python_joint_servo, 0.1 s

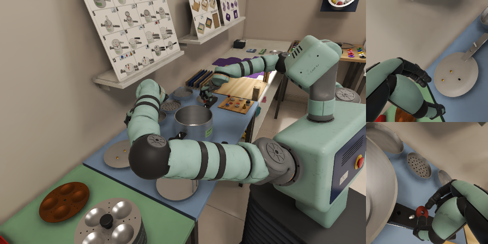R joints 113 44 -89 85 -132 79 -129, 641 -51 132, 0 0 -100, 100 0 0, 8, tips 15 24 91, 15 52 92, 5 38 54. L joints 133 98 -110 110 -126 84 -139, 539 388 216, 0 0 -100, -91 -42 0, 44, tips 12 -11 105, 17 -67 105, 3 -68 105. Torso joints 165. Base. Camera -109 621 685, 68 -47 -56, -59 -80 -5
right.servo_j([1.970, 0.767, -1.556, 1.489, -2.300, 1.377, -2.253])
right.gripper.move(0.008)
right.move_thumb(0.015, 0.024, 0.091)
right.move_index(0.015, 0.052, 0.092)
right.move_middle(0.005, 0.038, 0.054)
left.servo_j([2.329, 1.705, -1.919, 1.928, -2.193, 1.466, -2.421])
left.gripper.move(0.044)
left.move_thumb(0.012, -0.011, 0.105)
left.move_index(0.017, -0.067, 0.105)
left.move_middle(0.003, -0.068, 0.105)
torso.move(0.165)
base.move(0.000, 0.000, 0.000)

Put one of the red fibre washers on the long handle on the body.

right.servo_j([1.963, 0.763, -1.559, 1.490, -2.307, 1.372, -2.244])
right.gripper.move(0.000)
right.move_thumb(0.015, 0.028, 0.090)
right.move_index(0.015, 0.048, 0.090)
